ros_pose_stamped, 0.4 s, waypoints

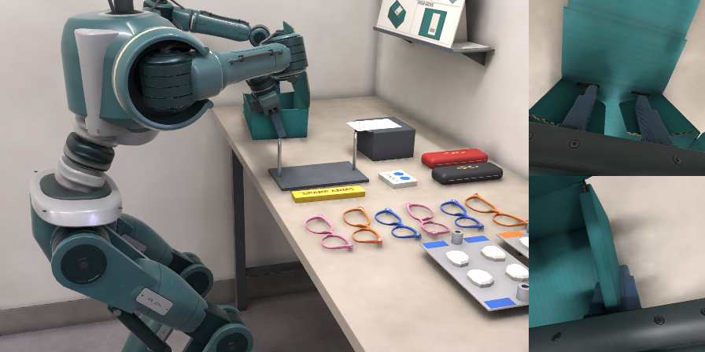R 449 160 18, 32 -10 -94, -29 -96 1, 9. L 510 375 40, 11 -4 -99, 95 -29 11, 51. Base. Camera -206 -1229 484, 37 85 -36, 91 -40 -1
right_pose: {position: {x: 0.4493, y: 0.1597, z: 0.0182}, orientation: {x: 0.975, y: -0.146, z: 0.167, w: 0.028}}
right_gripper: {position: 0.0090}
left_pose: {position: {x: 0.5097, y: 0.3746, z: 0.0400}, orientation: {x: 0.803, y: 0.593, z: 0.032, w: 0.046}}
left_gripper: {position: 0.0509}
base: {forward: 0.0000, left: 0.0000, turn_left: 0.000}

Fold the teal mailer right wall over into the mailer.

right_pose: {position: {x: 0.4488, y: 0.1632, z: 0.0032}, orientation: {x: 0.973, y: -0.150, z: 0.175, w: 0.032}}
right_gripper: {position: 0.0042}
left_pose: {position: {x: 0.5014, y: 0.3463, z: 0.0380}, orientation: {x: 0.803, y: 0.594, z: 0.030, w: 0.047}}
left_gripper: {position: 0.0980}
base: {forward: 0.0000, left: -0.0001, turn_left: 0.000}
